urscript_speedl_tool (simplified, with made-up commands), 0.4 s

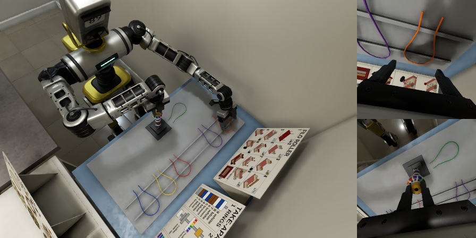R -54 767 412, 0 100 0, 85 0 52, 22. L 348 916 433, 35 87 -36, 71 0 71, 97. Base. Camera 984, 6 90 44, 100 -6 0

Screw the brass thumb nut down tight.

right: speedl(in_tool([0.000, 0.000, 0.000, 0.00, 0.00, 0.26]), a=5)
right: rq_move(221)
left: speedl(in_tool([0.000, 0.000, 0.000, 0.00, 0.00, 0.00]), a=5)
left: rq_move(29)
set_base([0.000, 0.000, 0.000])
